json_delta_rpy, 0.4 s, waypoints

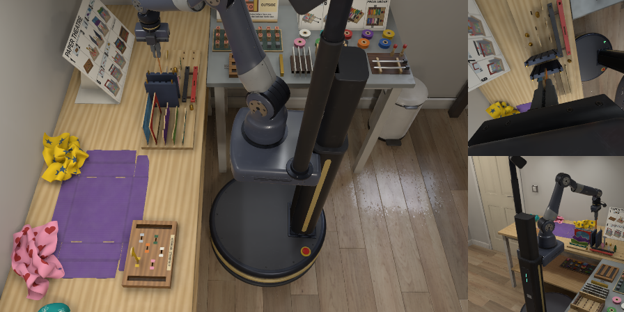R 467 -230 280, 0 0 -100, -100 -6 0, 3. Base. Camera 104 876 1293, 4 -56 -83, -100 -7 0

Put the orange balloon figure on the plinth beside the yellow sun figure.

{"arm": {"position": {"x": -9.6, "y": 147.7, "z": -5.6}, "rotation": {"roll": 0.4, "pitch": -0.2, "yaw": 0.0}, "grip": 0.00}, "base": {"forward": 0.0, "left": -0.2, "turn_left": 0.0}}
